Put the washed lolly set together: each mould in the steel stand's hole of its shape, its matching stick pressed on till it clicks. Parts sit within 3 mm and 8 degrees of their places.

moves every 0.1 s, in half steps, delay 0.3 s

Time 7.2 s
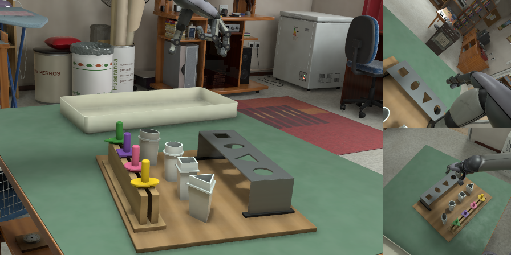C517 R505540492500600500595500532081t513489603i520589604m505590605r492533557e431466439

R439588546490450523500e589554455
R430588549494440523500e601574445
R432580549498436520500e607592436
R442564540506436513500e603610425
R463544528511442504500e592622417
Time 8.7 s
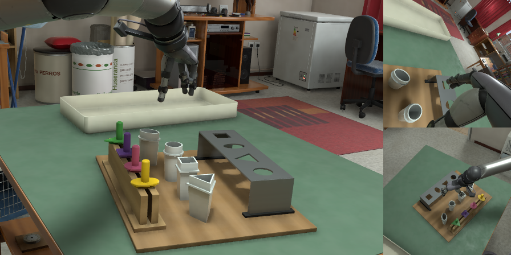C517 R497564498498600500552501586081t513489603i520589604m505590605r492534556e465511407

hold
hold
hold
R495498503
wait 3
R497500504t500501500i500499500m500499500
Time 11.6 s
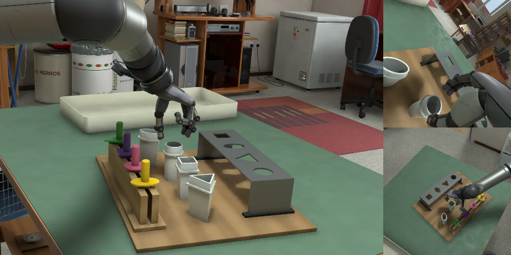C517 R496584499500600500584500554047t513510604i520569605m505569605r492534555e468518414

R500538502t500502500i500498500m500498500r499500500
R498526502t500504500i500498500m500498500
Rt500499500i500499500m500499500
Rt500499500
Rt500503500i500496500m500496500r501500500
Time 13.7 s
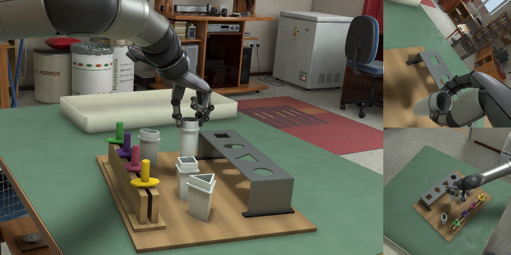C517 R505574493500600500584500554031t513517604i520560605m505561605r492534550e467515410

R602494441r499501499
R593500445
R579502453e507522507
R566502461
R550502470t500509499r500501499
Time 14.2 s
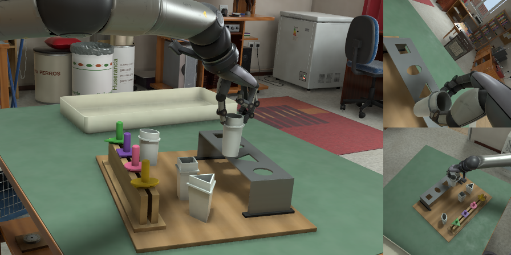C517 R526569481499600500584501554031t513517604i520560605m505561605r492535548e465515406

R536502478
R521502487
hold
hold
hold
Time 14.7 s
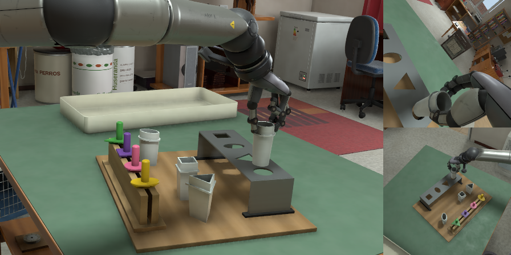C517 R538570474500600500584500554031t513517605i520560605m505561605r491536547e467518408

hold
R500508500
R500520500498500500500
R500534500
R500544502
R498552502
R498558502
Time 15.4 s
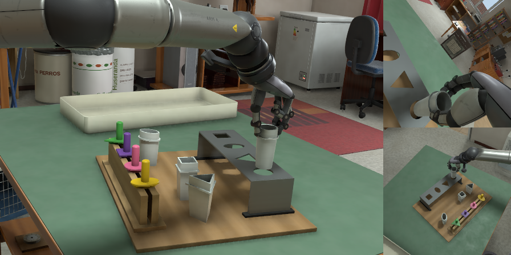C517 R540572473500600500584500554031t513517605i520560605m505561605r491536547e467519409

R498558502
R498552502e502528502
R498540502
R498530502
R498516500
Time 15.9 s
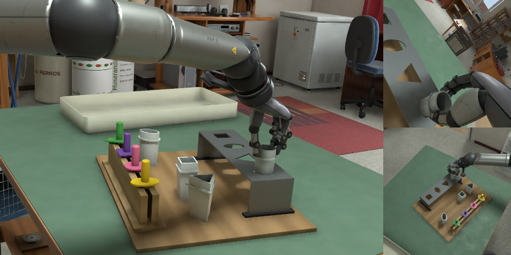C517 R540582473500600499584501554031t513517605i520560605m505561605r491536547e468523410

R498508502
hold
hold
hold
Rt501505499i500498499m500498499
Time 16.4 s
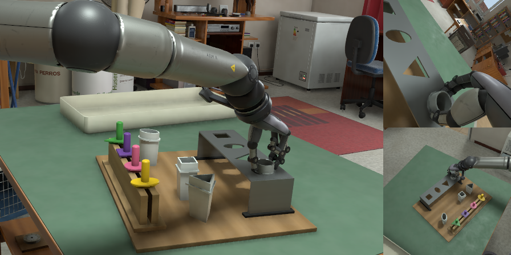C517 R540589473500600499584501554031t512517605i520560605m505561605r491536547e468526411

Rt501500500i500499500m500499500
Rt500498500i500502500m500502500
Rt500497500i500503500m500503500
Rt500497500i500504500m500504500
Rt500494500i500506500m500506500r500499502
Ri500505500r500499504
Rt500497500i500504500r500499504
Rr500499505
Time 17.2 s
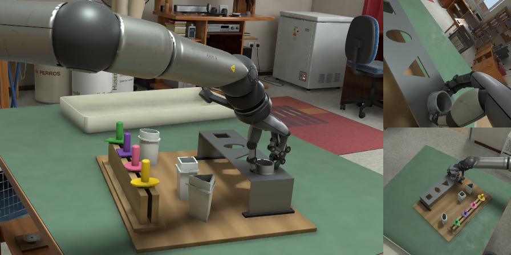C517 R540589474500600499584501554038t513514605i520563605m505564605r491536547e468526411

Rr500499504
R496492499r500499504
R494480499
R485466493500498500500
R468454484500492500500
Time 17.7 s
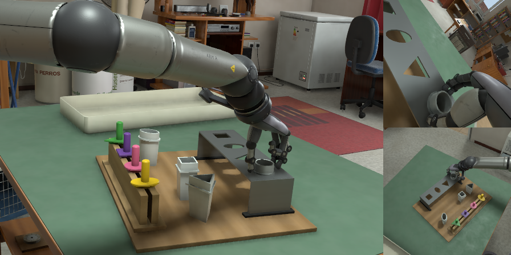C517 R540589474500600499584501554047t513509605i520569605m505569605r491534553e468526411

R442456469500486500500m500501500
R418468457500476500500
R403486450500472500500e450496402
R401498450500470500500e449510408
R410506456500474500500e451514420
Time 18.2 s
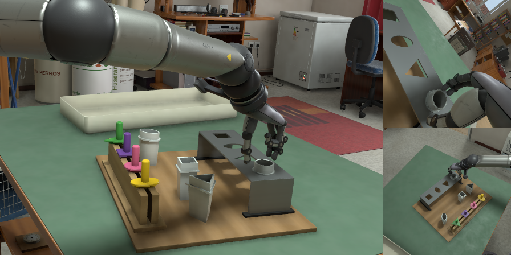C517 R536583471500600499582501557047t513509605i520569605m505569605r491533555e466523405

R423508462502478500500
R440512471502482502500
R453514477500486502500
R470512487
R483506493
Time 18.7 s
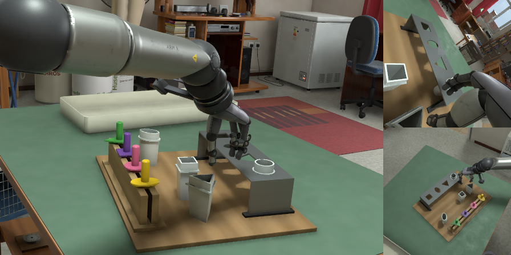C517 R518582462501600499570500571048t513509605i520569605m505570605r491533555e457523388

R492502499500498500500
hold
hold
hold
R498514500
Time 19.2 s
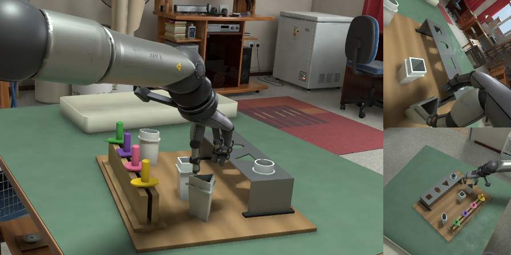C517 R512584458500600500566500575048t513509605i520569605m505570605r491533555e453524383

R498528500t500503500i500498500m500497500
R498540500t500504500m500498500
R500538502t500502500i500498500m500498500
R500528502t500503499i500498500m500498499
Rt500500499i500499500m500499500
R498504502
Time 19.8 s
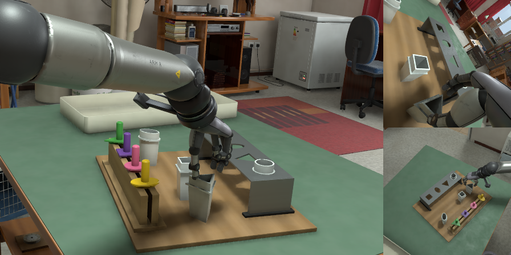C517 R512588458500600500566500575044t513511605i520568605m505568605r491533555e453525383

Rt500503500i500496500m500497500
Rt500504500i500495500m500495500
Rt500504500i500495500m500495500
Rt500504500i500495500m500495500
Ri500495500m500495500
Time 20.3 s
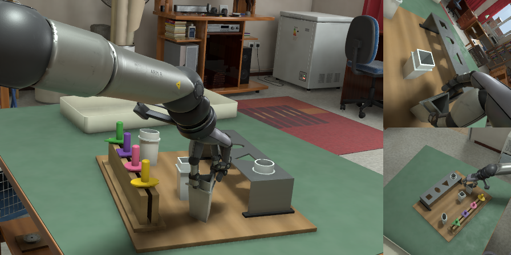C517 R512591458500600500566500575041t513513604i520566605m505566605r491533555e454526384

Rt500498500i500495500m501500500
Ri500495500m500501500
Ri500494500
Ri500494500
Ri499494500
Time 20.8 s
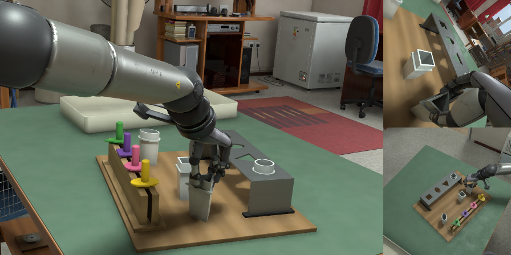C517 R512591458500600500566500575032t513515604i520559605m505560605r491533555e454526384

Ri499493500
Rt500503500i499498499m500499499
Rt501508499i499497498m500496499r500501499
Rt501510499r500500497
R500496502t501508500
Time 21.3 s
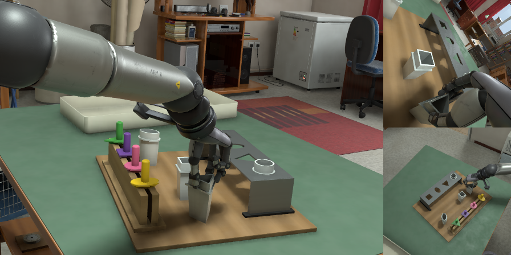C517 R512591458500600500566500575032t512513604i520553606m505561605r491533555e454526384

R501482506500496500500t500505500m500498500r500500498
R506464511500492500500r500500498
R512436522500484500500r500501498
R519416532500476500500
R530404550500468500500e526480537
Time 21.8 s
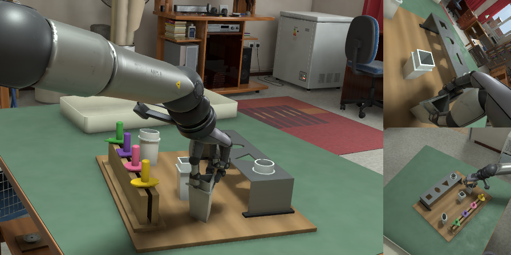C517 R512591458500600500565500576030t512514605i520553605m505561605r491534552e454526384

R541406568500464500500
R554424587500462500500
R561448600500462500500
R561474602500464500500t501506499m501496499r500500499
R558490598500466498500t501508499i500495499r500501499
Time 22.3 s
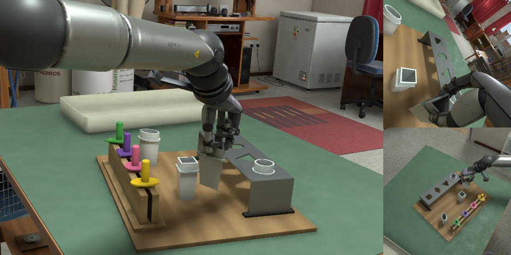C517 R517576465500600500552500585030t512514605i520553605m505561605r491535551e458522390

R550498584500470498500m500495499r500501498
R542502571500476498500
R531502554500482498500t501508499m500496499
R521502540500488498500
R512502524
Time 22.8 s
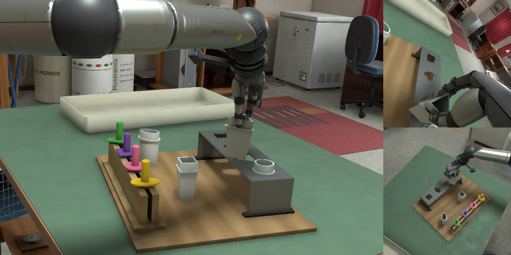C517 R529570484500600499529501596029t512515604i521552605m505560605r491535549e469522413

Rt501507499m500498499
Rt501506499i499497499
Rr500500501
R498498502
hold
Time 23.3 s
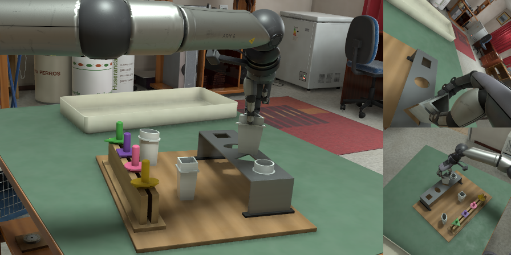C517 R534570492500600500521500598029t512515604i521552605m505559605r491536548e471525427

R496504501500502500500
R496514501500504500500
R496528499
R498538502
R498550502
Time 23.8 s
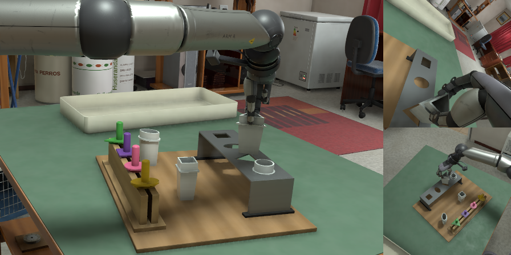C517 R534571492500600500521500598029t512515604i521552605m505560605r491536549e471525427

R498556502
R496558501e501536504
R496556501
R498546502
R498536502
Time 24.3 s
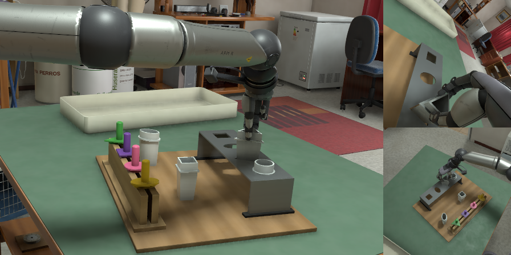C517 R534580492500600500523500597029t512515604i521552605m505560605r491536549e471528427

R498522502
hold
R498504500
hold
hold
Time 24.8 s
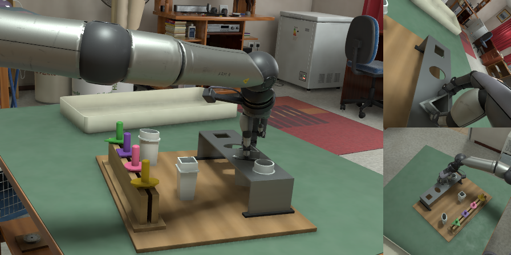C517 R534588492500600500523500597029t512515604i521552605m505560605r491536549e471534428

Rt501504500m500499500
Rt500501500i500499500
Rt500499500i500501500m500501500
Rt500498500i500502500m500502500
Rt500497500i500504500m500504500
Rt500496500i500505500m500505500
Rt500493500i500516500m500509500r500499503
Rt501497500i499514500m501510500r500499504
Ri499509500m501504500r500499504
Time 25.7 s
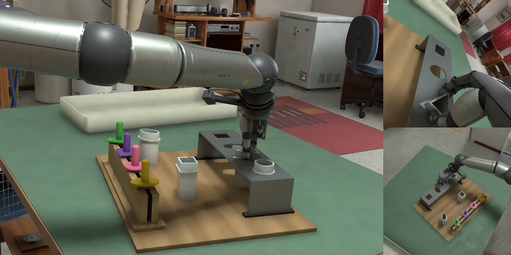C517 R534589492500600500523500597035t512512604i521556606m505563605r491536549e471534428

Rr500499503
R496496501t500501500
R496484501
R494472501500502500500r500500501
R485464495500510500500
R473466489500518500500t500501500
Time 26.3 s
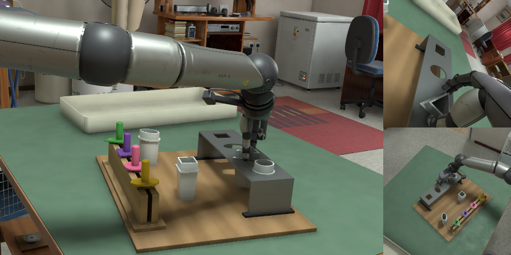C517 R534589492500600500523500597049t513509604i520570606m506570605r491534555e471534428

R462476483500530500500t500505500i499498500m500498500r500500499
R457486480500538500500t500502500i500498500m500497500r501500500
R453494479500544500500t500504500
R453498481500548500500t500499500r500500501e484456442
R451498481500548500500
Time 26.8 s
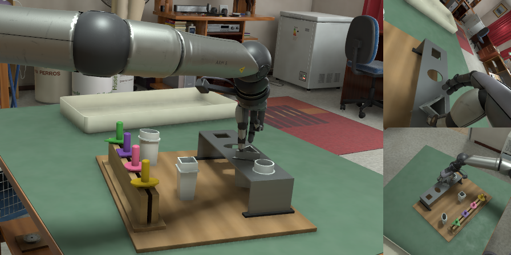C517 R531584491501600499531500595047t513510604i520569606m506570605r491534555e470529420

R451498481502548500500
R453498481502548500500
R453498481502548502500
R454500482500548502500
R454500482500548502500
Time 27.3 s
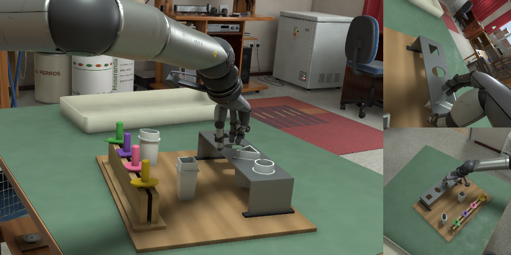C517 R522583486501600499559500581044t513511604i520568606m506567605r492534556e467520409

R455500480500550500500e491492482
R455500480500550500500
R455500480500550500500
R456500482500548500500
R458502484500542500500
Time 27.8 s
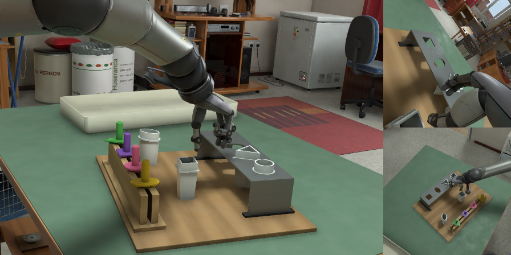C517 R513583482500600499582501557044t513511604i520568606m506567605r491534556e464514404

R464502485500534498500
R475502490500522500500
hold
R494500501500504500500
hold
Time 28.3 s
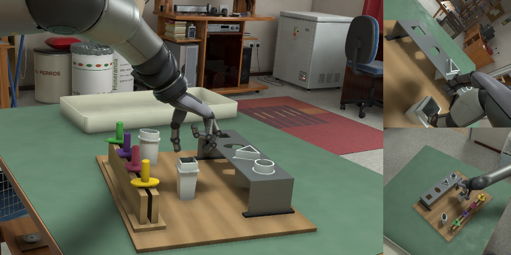C517 R505584478500600500596500529044t513511604i520568606m506567605r491534556e464513403

R498498502
R498498502
R500506502
R500522502
R500534502t500502500i500498500m500499500
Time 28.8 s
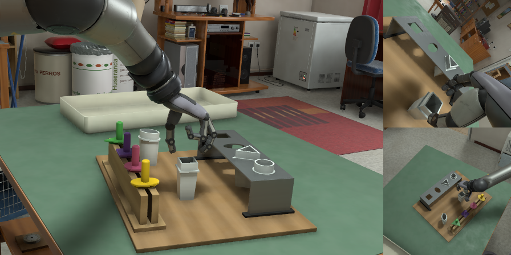C517 R503584477500600500597500524044t513511604i520568606m506567605r491534556e464513403

R500540502t500507499i499496499m500497499r500500498
R498534502t500502500i500499500m500499500r500500499
Rt500505500i500497500m500497500r500500499
Rt500499500i500499500m500499500r500500501
Rt500499500
